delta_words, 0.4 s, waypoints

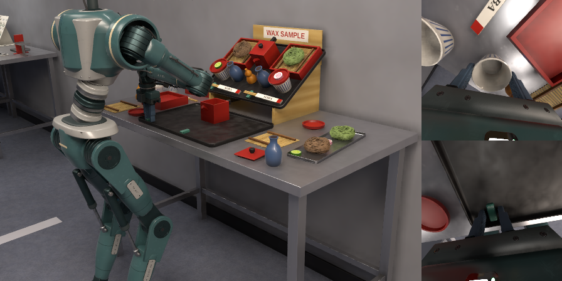R -277 589 1987, 0 100 0, 66 0 -75, 28. L -294 558 2421, -1 100 0, -33 0 -94, 75. Base. Camera 606, -1 33 94, 100 3 0

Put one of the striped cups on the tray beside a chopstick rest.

R right 1 up 18 near 2 L up 28 near 2 tipaway 0 close 8 B500500500
